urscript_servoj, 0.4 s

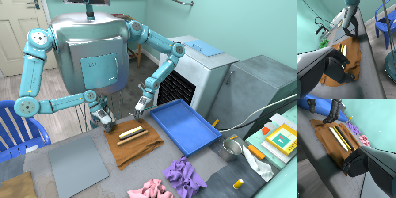R joints 40 32 -98 120 -10 -78 84, 295 -50 15, 6 2 -100, 95 31 6, 0, tips 16 45 122, 21 55 125, 4 54 124. L joints 54 61 -96 123 35 -33 20, 314 157 48, 0 0 -100, -50 87 0, 36, tips 15 -21 125, 22 -72 125, 4 -72 125. Torso joints 378. Base. Camera 945 -253 814, -62 46 -64, 53 84 9
servoj([0.6902, 0.5551, -1.7185, 2.1009, -0.1740, -1.3596, 1.4621]) # right
rq_move(255) # right
set_thumb([0.016, 0.045, 0.122]) # right
set_index([0.021, 0.055, 0.125]) # right
set_middle([0.004, 0.054, 0.124]) # right
servoj([0.9387, 1.0573, -1.6786, 2.1491, 0.6152, -0.5689, 0.3575]) # left
rq_move(158) # left
set_thumb([0.015, -0.021, 0.125]) # left
set_index([0.022, -0.072, 0.125]) # left
set_middle([0.004, -0.072, 0.125]) # left
set_torso([0.378])
set_base([0.000, 0.000, 0.0000])

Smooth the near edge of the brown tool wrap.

servoj([0.7036, 0.5621, -1.7010, 2.1380, -0.1408, -1.3837, 1.4428]) # right
set_thumb([0.017, 0.052, 0.119]) # right
set_index([0.020, 0.047, 0.121]) # right
set_middle([0.004, 0.051, 0.123]) # right
rq_move(159) # left
